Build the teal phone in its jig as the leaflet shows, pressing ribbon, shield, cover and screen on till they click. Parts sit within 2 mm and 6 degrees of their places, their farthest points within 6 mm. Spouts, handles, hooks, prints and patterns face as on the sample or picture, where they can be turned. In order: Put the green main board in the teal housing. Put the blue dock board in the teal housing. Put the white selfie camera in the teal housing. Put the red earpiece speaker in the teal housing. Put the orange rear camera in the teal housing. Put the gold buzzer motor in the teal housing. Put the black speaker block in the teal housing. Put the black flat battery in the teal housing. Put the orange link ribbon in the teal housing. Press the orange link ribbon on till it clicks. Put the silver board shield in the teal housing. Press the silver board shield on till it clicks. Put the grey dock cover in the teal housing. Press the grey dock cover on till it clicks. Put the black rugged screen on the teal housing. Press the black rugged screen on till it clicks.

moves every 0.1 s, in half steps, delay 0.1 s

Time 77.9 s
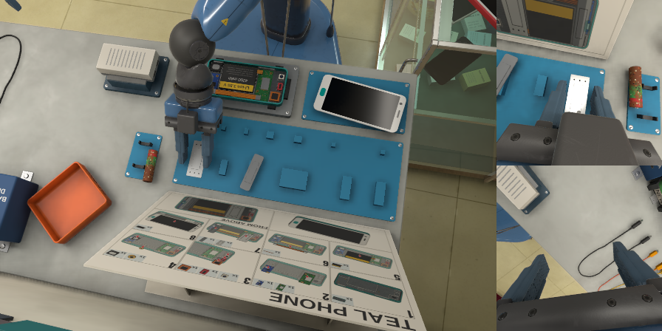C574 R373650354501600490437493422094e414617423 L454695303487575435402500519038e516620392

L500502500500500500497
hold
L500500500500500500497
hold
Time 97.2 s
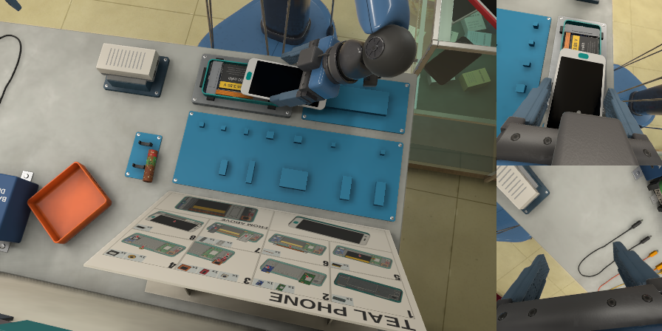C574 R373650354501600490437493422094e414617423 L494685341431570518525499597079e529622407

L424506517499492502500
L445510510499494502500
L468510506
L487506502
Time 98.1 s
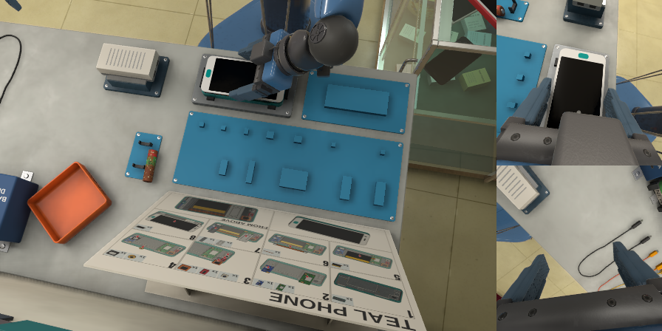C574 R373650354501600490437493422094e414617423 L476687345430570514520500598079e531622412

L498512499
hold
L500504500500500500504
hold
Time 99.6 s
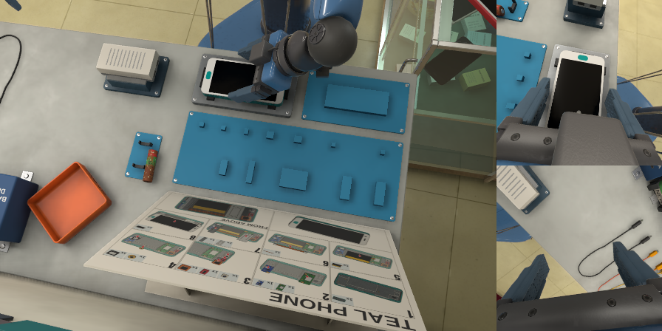C574 R373650354501600490437493422094e414617423 L476688345430570514520500598083e531622412

hold
L500500500500500500460
L500500500500500500460
L500498500500500500463
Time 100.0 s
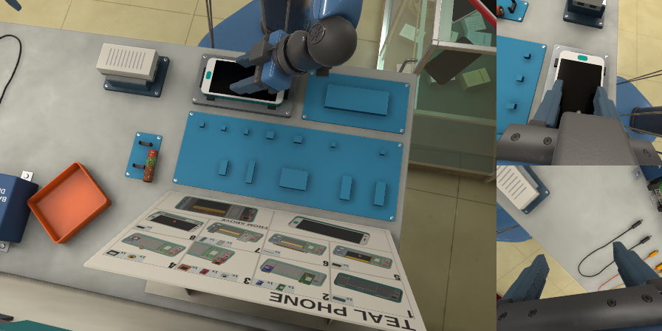C574 R373650354501600490437493422094e414617423 L476688345430570514520500598043e531622411

hold
hold
hold
hold
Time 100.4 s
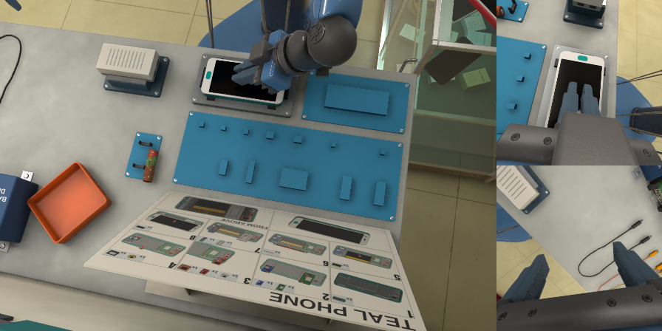C574 R373650354501600490437493422094e414617423 L476688345430570514520500598002e531622411

L502502501
hold
L504504501
L504506501
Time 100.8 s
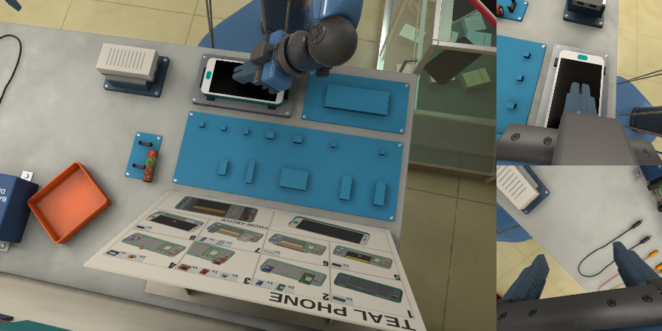C574 R373650354501600490437493422094e414617423 L476688345430570514520500598002e531622411

L502508501
L500510500
L500514500
L499516502
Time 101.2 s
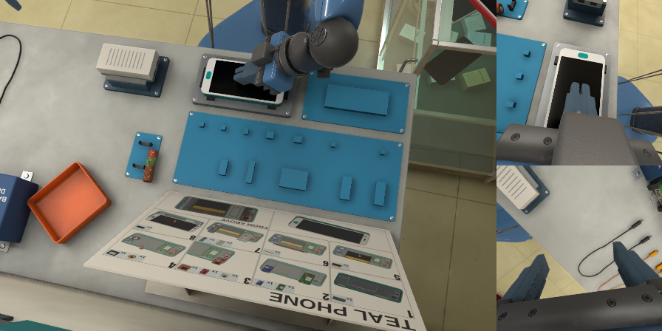C574 R373650354501600490437493422094e414617423 L476689345429569514520500598002e531622411

hold
hold
hold
L501520503
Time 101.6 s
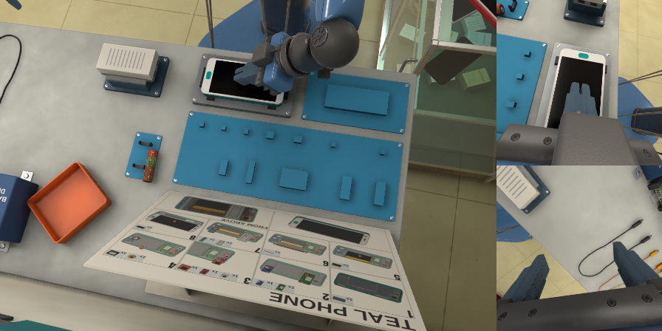C574 R373650355501600490437493422094e414617423 L476689345429569514520500598002e531622411

L501524503
L500524506
hold
hold
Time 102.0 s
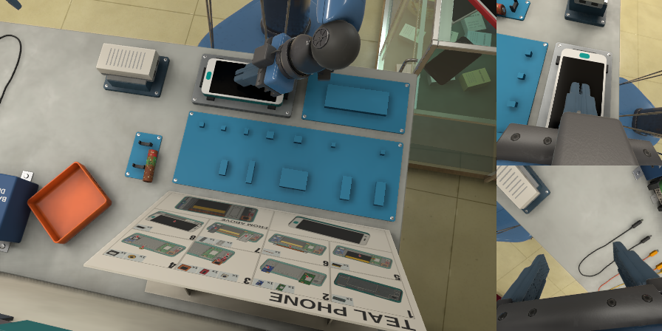C574 R373650355501599490437493422094e414617423 L477689345428568514520501598002e531622410

hold
L499510504
L500496506
L499486504
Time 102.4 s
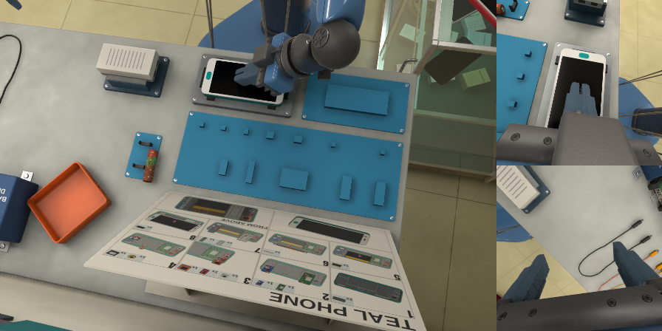C574 R373650355501600490437493422094e414617423 L477689345429569514520501598002e531622411

L498476499499500497540
L499470502498500499540
L501464503500500500540
L504448499500500500540
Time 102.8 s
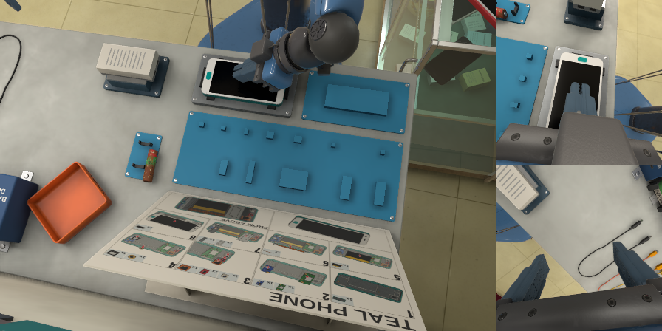C574 R373650354501600490437493422094e414617423 L476685345430570514520500598002e531622413

L507434498500500500540
L511432498500500500540
L516442497502500501540
L518464498502500501540
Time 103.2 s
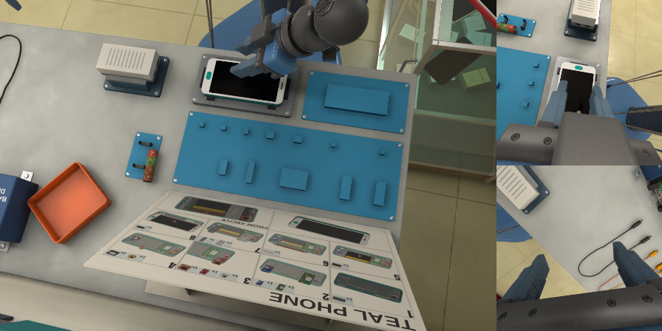C574 R373650354501600490437493422094e414617423 L478672345430570514519500598042e531622416

L513486498500500500540
L509498499500500500529
hold
L500500500
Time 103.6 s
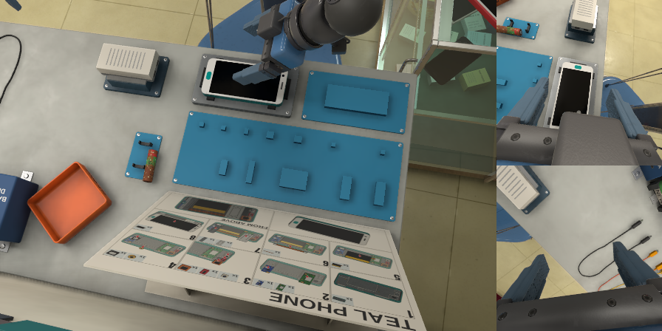C574 R373650354501600490437493422094e414617423 L481667345430570514519500598094e531621416

hold
hold
hold
hold
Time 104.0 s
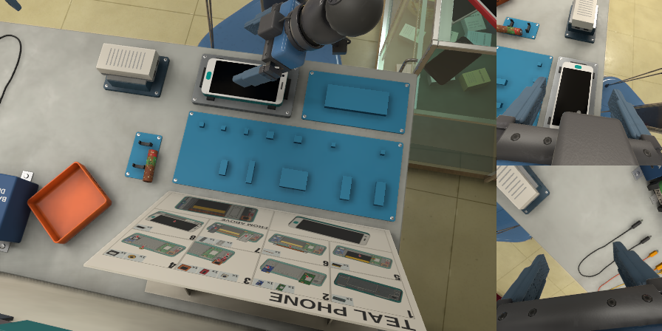C574 R373650354501600490437493422094e414617423 L481667345430570514519500598094e531621416

hold
hold
hold
hold
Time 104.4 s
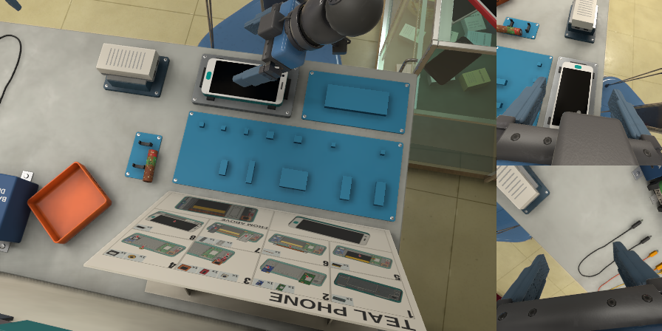C574 R373650354501600490437493422094e414617423 L481667345430570514519500598094e531621416

hold
hold
hold
hold
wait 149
done
